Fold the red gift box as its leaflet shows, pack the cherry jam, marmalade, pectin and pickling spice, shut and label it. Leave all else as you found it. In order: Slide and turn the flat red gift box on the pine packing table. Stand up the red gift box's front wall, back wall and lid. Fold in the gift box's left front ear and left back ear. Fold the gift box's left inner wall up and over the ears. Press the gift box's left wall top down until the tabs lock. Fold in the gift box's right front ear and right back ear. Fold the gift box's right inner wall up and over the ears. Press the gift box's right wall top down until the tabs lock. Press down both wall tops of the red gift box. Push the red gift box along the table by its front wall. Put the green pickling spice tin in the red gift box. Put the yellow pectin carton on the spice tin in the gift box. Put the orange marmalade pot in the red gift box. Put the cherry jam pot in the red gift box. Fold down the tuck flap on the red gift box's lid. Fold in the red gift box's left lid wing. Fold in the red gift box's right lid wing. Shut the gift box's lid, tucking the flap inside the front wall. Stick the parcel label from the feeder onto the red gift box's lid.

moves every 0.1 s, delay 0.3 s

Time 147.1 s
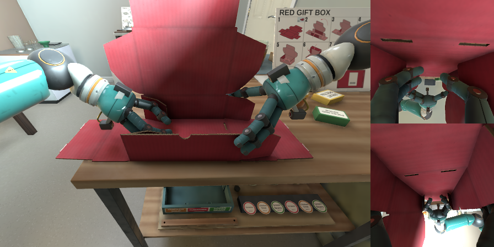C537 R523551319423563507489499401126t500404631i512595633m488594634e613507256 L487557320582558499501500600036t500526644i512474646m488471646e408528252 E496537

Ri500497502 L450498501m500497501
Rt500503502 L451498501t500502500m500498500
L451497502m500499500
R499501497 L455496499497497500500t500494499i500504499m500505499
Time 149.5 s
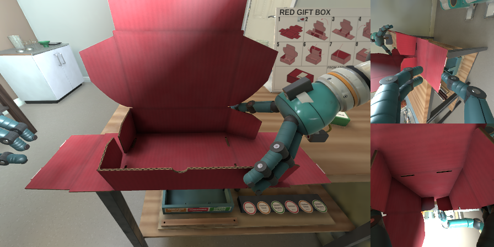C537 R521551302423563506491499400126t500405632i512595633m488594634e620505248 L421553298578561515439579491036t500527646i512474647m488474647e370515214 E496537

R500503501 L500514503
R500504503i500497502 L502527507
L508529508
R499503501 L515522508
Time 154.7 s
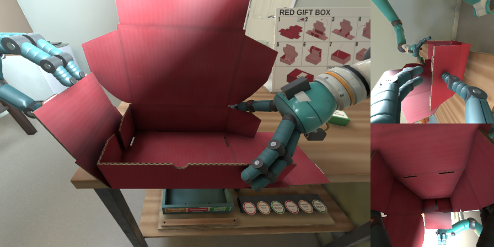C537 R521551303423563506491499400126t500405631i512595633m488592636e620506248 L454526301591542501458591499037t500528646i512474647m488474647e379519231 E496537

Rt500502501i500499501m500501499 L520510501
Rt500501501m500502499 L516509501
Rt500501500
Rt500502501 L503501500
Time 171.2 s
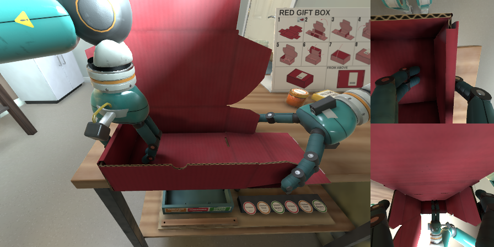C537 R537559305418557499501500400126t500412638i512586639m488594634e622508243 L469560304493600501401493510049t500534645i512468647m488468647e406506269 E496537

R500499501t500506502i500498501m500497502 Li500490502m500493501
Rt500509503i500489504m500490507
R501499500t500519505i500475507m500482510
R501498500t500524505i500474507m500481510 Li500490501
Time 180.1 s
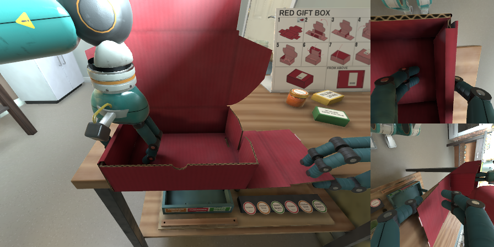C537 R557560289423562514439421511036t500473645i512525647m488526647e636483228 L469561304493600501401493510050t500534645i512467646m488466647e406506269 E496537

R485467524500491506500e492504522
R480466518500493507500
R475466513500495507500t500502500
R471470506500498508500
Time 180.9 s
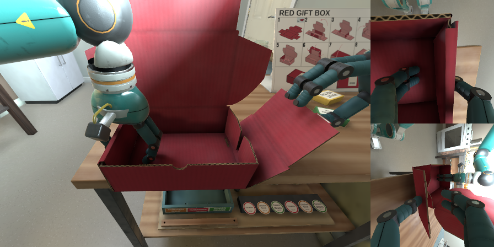C537 R543533302413549500451413500037t500472646i512525647m488526647e631484241 L469561304493600501401493510050t500534645i512467647m488467647e406506269 E496537

R471496500500500509500e492517508 Li500489502
R474500500500500509500t500502499
R477505500500500508500
R479508500500500505500
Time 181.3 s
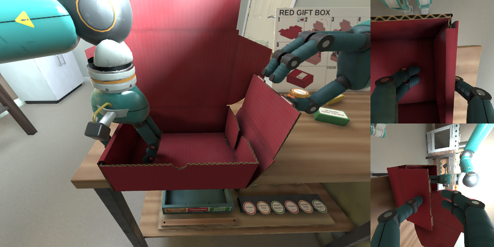C537 R531525302408539500461408500036t500473646i512525647m488526647e629488244 L469560304493600501401493510050t500534645i512467647m488467647e406506269 E496537

R481510501
R488507501t500499500
Lm500499500
Rt500498501
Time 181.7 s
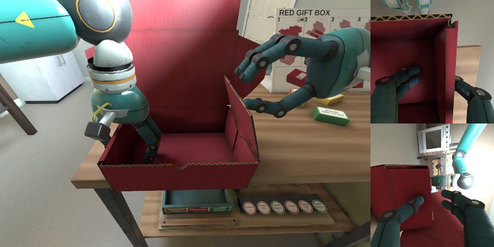C537 R520526302404528500472404500034t500474645i512525647m488526647e625497247 L469560304493600501401493510050t500534645i512467647m488467647e406506269 E496537

hold
R501503501t500498501 Li500488502
R511510501500501501500t500497501 Lm500500501
R521519501
R522527500499500499500t500496501e501515486
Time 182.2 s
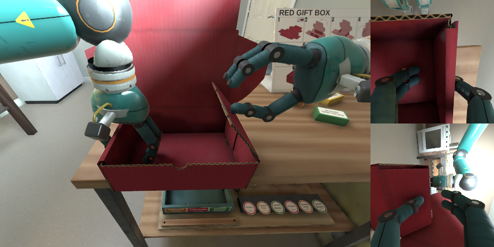C537 R518528302404528500472404500034t500475645i512525647m488526647e623498248 L469561304493600501401493510050t500534645i512467647m488467647e406506269 E496537

R515529500499500496500
R505526500500500489500t500495501
R498520501500500483500
R495513501500500481500
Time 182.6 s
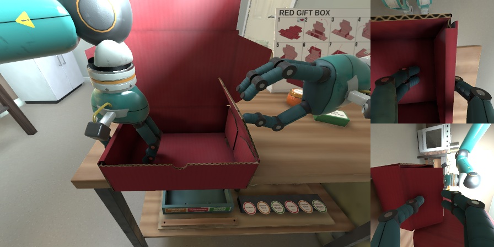C537 R524534302404528501472404500034t500475645i512525647m488526647e624502244 L469560304493600501401493510050t500534645i512467647m488467647e406506269 E496537

R494510501500500481500t500487504
R493508501500500481500t500483505
R492508501500500482500t500479506
R492509501500500482500t500476507e490477523 Lm500499500
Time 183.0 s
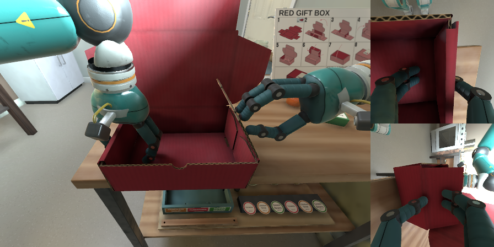C537 R525542302412547500453412500026t500484642i512527647m488526647e624496248 L469561304493600502401492510050t500534645i512467647m488467647e406506269 E496537

R492510501500501481500t500474507i500497500 Li500487501
R493511501500501481500t500471507
R493512501500500482500t500468507m500499500
R493514501500500482500t500466507
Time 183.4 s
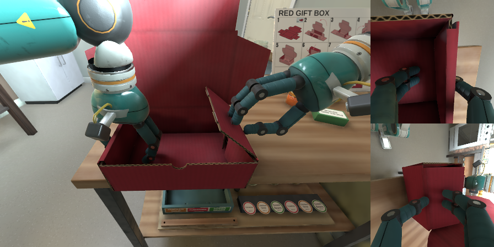C537 R524542302426568500432426500025t500485641i512528647m488527647e622485257 L469561304493600502401492510050t500534645i512468647m488467647e406506270 E496537

R493516501500500481500t500464507i500497500 Li500487502m500500501
R494518501500500481500t500463506
R495521501500500481500t500463506i500499500
R496524501500501482500t500463506
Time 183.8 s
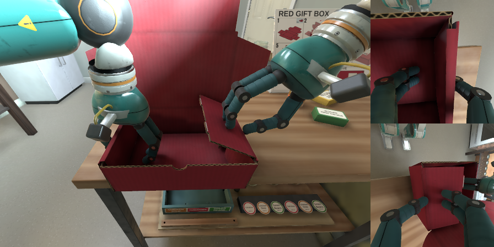C537 R522542302446584500416446500026t500483641i512526647m488526647e616478266 L469561304493600502401492510050t500534645i512467646m488467646e406506269 E496537

R498527501500501482500t500463506i500501500
R501501503500500501500t500463505 L500501502500500500500
Rt500462506i500502501 Lm500501500
Rt500471502i500503500m500501500 Li500488502m500502500
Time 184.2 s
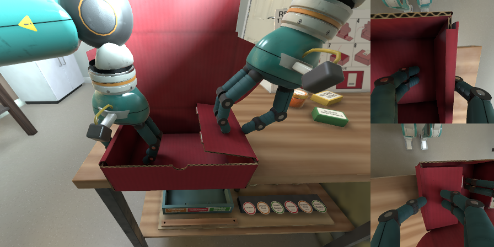C537 R520543302471596501404471500027t500480642i512523646m488526647e606475276 L469561304493600502401493510050t500534645i512467646m488466646e406506270 E496537

Rt500511500i500502500m500501500 Li500490502
R499500500500500501500t500525499
Rt500525498 Li500496500
Rt500515498 Li500498500
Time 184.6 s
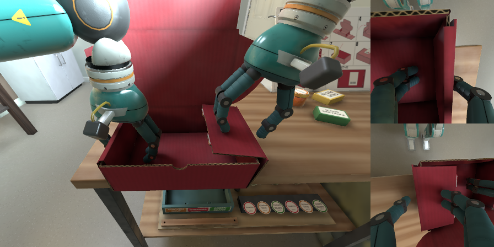C537 R520542302470596500404470500064t500445648i512525647m488525647e606474276 L469560304494600501401493510052t500534645i512463647m488467647e405505269 E496537

Rt500509498 L501504499i500500499m500499500
Rt500506499 Li500502500
Rt500505499 Li500503500
R500502500 Li500504500
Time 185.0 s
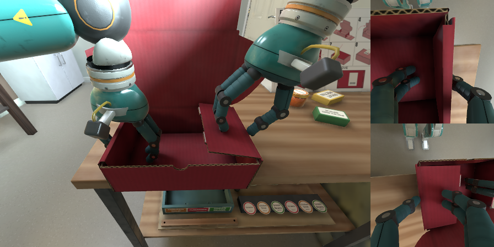C537 R520542302470595501405470500041t500469646i512527646m488526647e607474275 L469560304493600502401493510054t500534645i512459648m488468647e406505269 E496537

Li500505499
Ri500499501m500499500 Li500505499
Rt500499500 Li500505499
Rt500498500 Li500504500
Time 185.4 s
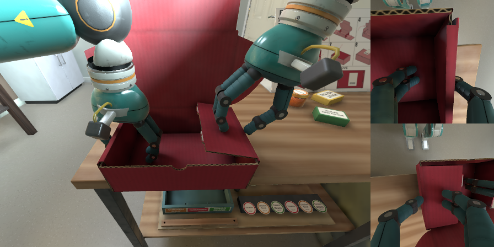C537 R520542302469595501405469500035t500475645i512527646m488527647e607474275 L469560304493600502401493510053t500534645i512461648m488467647e406506269 E496537

Ri500498500 Li500504500
hold
hold
R500502500500500500500 Li500502500
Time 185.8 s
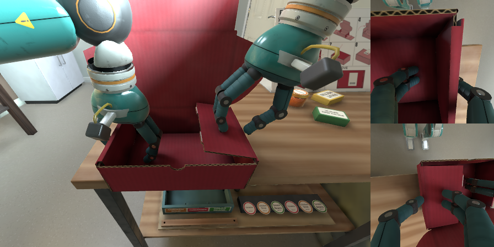C537 R520542302469595501405469500035t500475645i512527647m488526647e607474275 L469561304493600502401493510051t500534645i512465647m488467647e406506269 E496537

Ri500498499
hold
Ri500498499
hold
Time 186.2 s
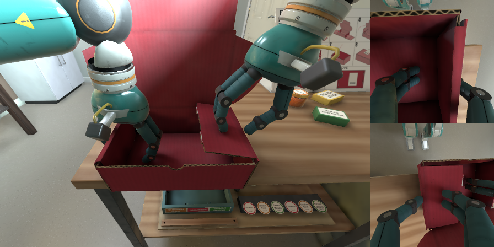C537 R520542302469595501405469500036t500473645i512527647m488526647e607475275 L469561304493600502401493510050t500534645i512468647m488467647e406506269 E496537

R501503500500500502500 L500502500i500499500
R503506499499500509500 L500504500
R504508498499500516500i500499500 L500506500
R502509498499500519500 L500508500
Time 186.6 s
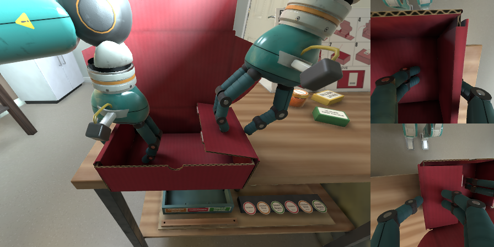C537 R520542302469595501405469500035t500473645i512526646m488526647e607475275 L469561304493600502401493510049t500534645i512468646m488467647e406506269 E496537

R499507499500500516500 L499509500i500498501
R498505501500500509500 L499509500i500497501
L498509500i500496502
Rt500499501 Li500495502
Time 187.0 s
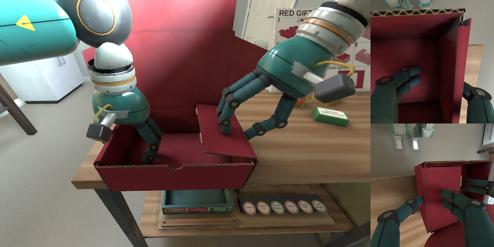C537 R521545302452587500413452500036t500473645i512525646m488526647e614479268 L469561304494600502401494510048t500534645i512470646m488468646e406506269 E496537

Ri500499501 Li500494502m500497501
R499501501500500498500 Lm500496502
R497502501500500492500 L498510500i500493503
R495503501500500486500 L498511500i500492503
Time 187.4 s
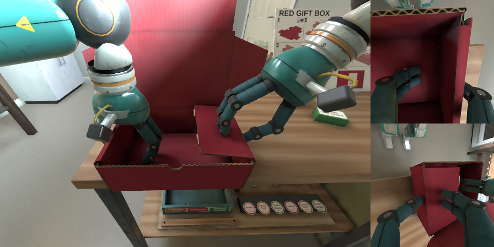C537 R520546302445583500417445500036t500473645i512526646m488526647e616481266 L469561304495600502401494510048t500534645i512470645m488469646e406506269 E496537

R494504501500500484500 Lm500495502
R495504502500500485500i500499500 L498512500i500491503
R498503502500500491500t500501499i500500499 Li500490503m500495502
Re495495504 Lm500494502
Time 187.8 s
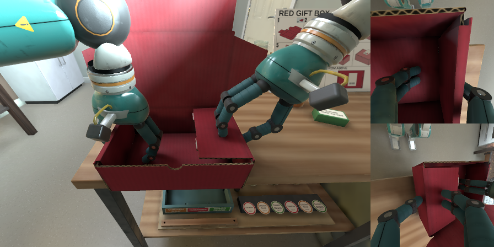C537 R520546302454589500411454500037t500472646i512526647m488526647e612480270 L469561304495600502401495510048t500534645i512470645m488469646e405506269 E496537

Li500489503
Li500488504m500494503
Rt500501500 Lm500493503
R499503501500500495500 Li500487503
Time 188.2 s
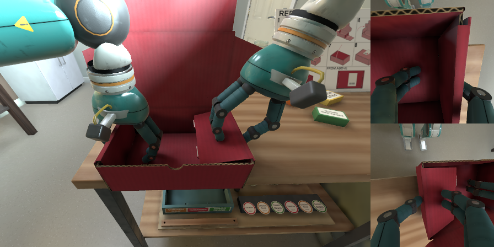C537 R519548302466594500406466500036t500472645i512526646m488526647e606478275 L469561304495600502401495510048t500534645i512470645m488469646e405506269 E496537

R497506501500500488500 Li500487503
R496509502500500484500t500501500 Li500486503
R497512502500500483500 Lm500492502
R498516501500500482500i500500501 Li500485503
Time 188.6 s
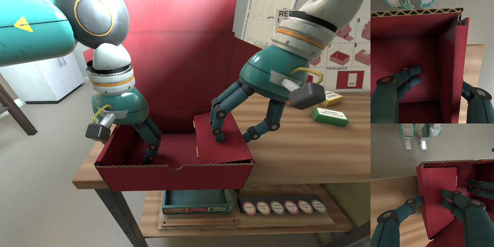C537 R519548302469595500405469500036t500473645i512526646m488526647e605478276 L469561305495600502401495510048t500534645i512470646m488468647e405506269 E496537

R499520501501500482500i500501501
R500517502501500487500t500506498i500496499m500496499 Li500484502
R502509502500500495500t500506499 Lm500492502
R503502502500500501500i500495499m500495499
